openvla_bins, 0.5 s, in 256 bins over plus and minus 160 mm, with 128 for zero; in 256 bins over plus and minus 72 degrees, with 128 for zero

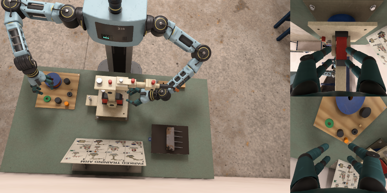R -574 -48 1158, 4 53 85, 84 -48 25, 45, tips 19 -31 131, 19 31 131, -19 30 131, -19 -30 131. L -94 4 1235, -92 8 39, -5 94 -33, 33, tips 18 24 131, 19 -25 131, -19 -25 131, -19 25 131. Base. Camera 1325, 11 -33 -94

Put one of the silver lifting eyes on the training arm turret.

128 128 128 128 128 128 103 128 128 128 128 128 128 128 128 128 128 128 128 201 74 171 127 147 121 58 128 125 128 128 128 128 128 128 128 128 128 128 128 128 128
